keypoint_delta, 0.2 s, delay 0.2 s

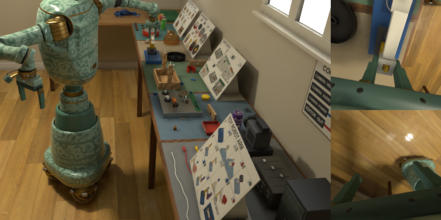R -531 734 1303, 1 100 1, -85 0 53, 110. L -52 817 2561, -1 100 2, -100 -1 -9, 31. Base. Camera 982, 3 50 87, 100 -6 0

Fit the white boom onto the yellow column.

R500500500 L500502500487501498513501500
